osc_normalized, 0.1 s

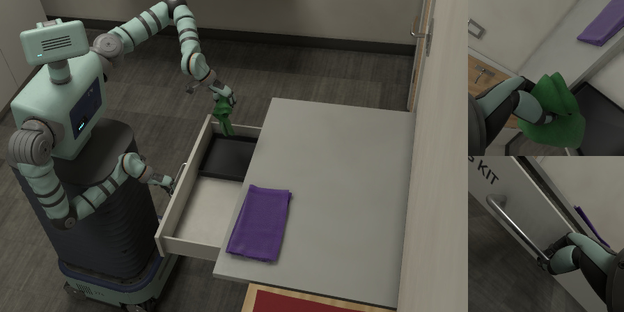R 345 22 679, 20 2 -98, 97 10 20, 0, tips 14 39 103, 18 45 106, 3 37 102. L 494 267 921, 0 0 -100, -99 -10 0, 15, tips 11 -23 105, 18 -51 106, 3 -50 106. Base. Camera 1181 -1142 2320, -30 62 -73, 94 34 -10

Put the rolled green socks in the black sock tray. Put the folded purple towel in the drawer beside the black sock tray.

[-0.012, 0.000, 0.000, 0.000, 0.000, 0.000, 1.00, 0.000, 0.000, 0.000, 0.000, 0.000, 0.000, 0.000, 0.000, 0.000, 0.000, 0.000, 0.000, 0.000, 0.000, 0.000, 1.00, 0.000, 0.000, 0.000, 0.000, 0.000, 0.000, 0.000, 0.000, 0.000, 0.000, 0.000, 0.000]
